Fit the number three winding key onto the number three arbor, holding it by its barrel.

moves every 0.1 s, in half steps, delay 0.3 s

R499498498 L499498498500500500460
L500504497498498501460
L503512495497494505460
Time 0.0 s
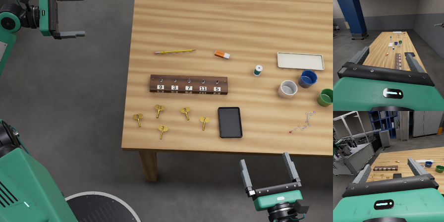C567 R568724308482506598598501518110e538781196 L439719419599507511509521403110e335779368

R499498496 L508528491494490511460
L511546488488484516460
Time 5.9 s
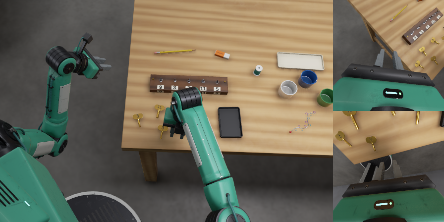C567 R510788345489597477598507482024e541737268 L449773407550577540563500422025e395810346

R466538516469504501500e421494574
R474534512473502500500e422512560
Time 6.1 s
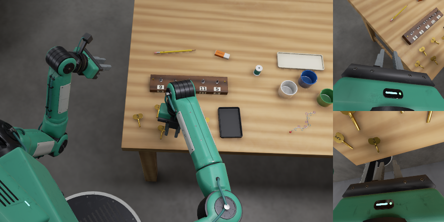C567 R505792348488592464598505479024e534733277 L449773407550577540563500422025e395810346

R481526506482502500500e439518542
R489516502489502499500
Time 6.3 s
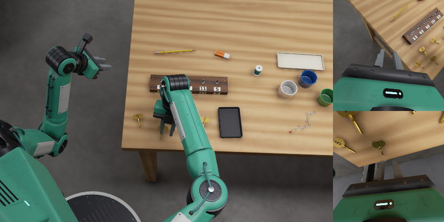C567 R501797350487587453597502477024e526732285 L449773407550577540563500422025e395810346

R496506498
hold
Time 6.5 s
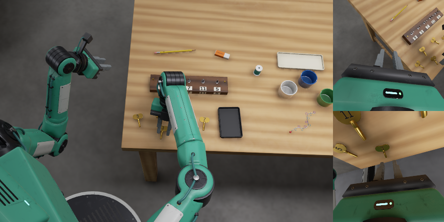C567 R499800351486582445597501476024e519734290 L449773407550577540563500422025e395810346

hold
hold
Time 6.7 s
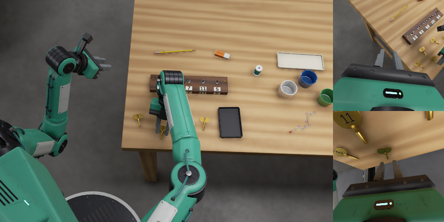C567 R499801352486582444597500476024e517734291 L449773407550577540563500422025e395810346

hold
hold
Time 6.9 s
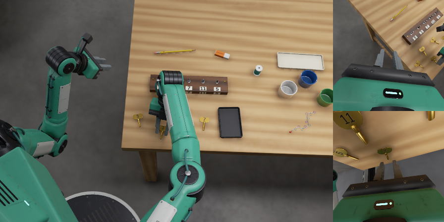C567 R499801352486582444597500476024e517734291 L449773407550577540563500422025e395810346

R499498496
R500496494
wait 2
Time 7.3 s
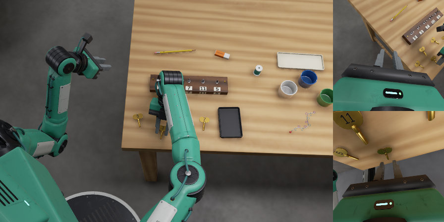C567 R499801351486582444597500476024e517734291 L449773407550577540563500422025e395810346

R497498497
hold
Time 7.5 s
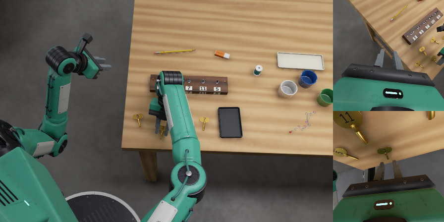C567 R499801351486582444597500476024e518734291 L449773407550577540563500422025e395810346

R497500497500498500500
R499506498500496500500
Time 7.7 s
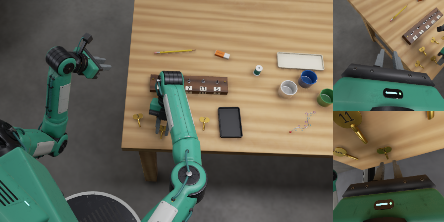C567 R499801351486582444597500476024e517734291 L449773407550577540563500422025e395810346

R500508500500494500500
R500510500500494500500
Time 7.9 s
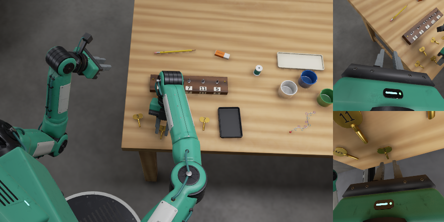C567 R499801351487582444597500477024e517734291 L449773407550577540563500422025e395810346

R499508498500494500500
R499508498500496500500
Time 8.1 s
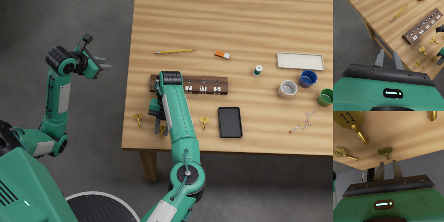C567 R499802352488582444598500479024e516735292 L449773407550577540563500422025e395810346

R499508498500496500500
R499508498500496500500
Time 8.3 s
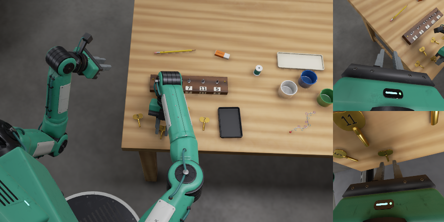C567 R499803352489582443598500481024e515736292 L449773407550577540563500422025e395810346

R499506498
R499506498
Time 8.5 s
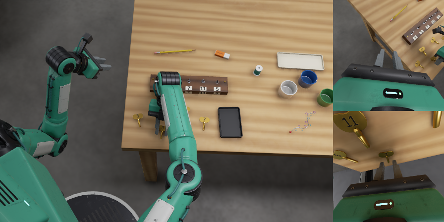C567 R498804352490582443598500482024e514736293 L449773407550577540563500422025e395810346

R500506497
R500504497
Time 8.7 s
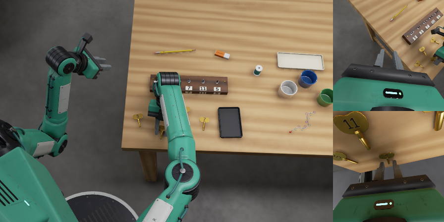C567 R498805352490582443599500483024e513736293 L449773407550577540563500422025e395810346

R500504497
R497504497
